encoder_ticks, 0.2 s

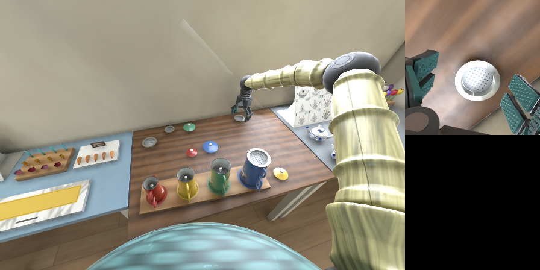R joints 108 25 38 66 -52 -60 -108, 937 -286 849, -1 0 -100, 76 66 -1, 98. Torso joints 638. Base. Camera 132 -3 1488, 70 -2 -71, -3 -100 0
3275,2337,2478,2804,1451,1363,816,98,638,0,0,2048

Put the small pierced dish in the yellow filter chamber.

3253,2323,2482,2760,1458,1363,804,98,638,0,0,2048
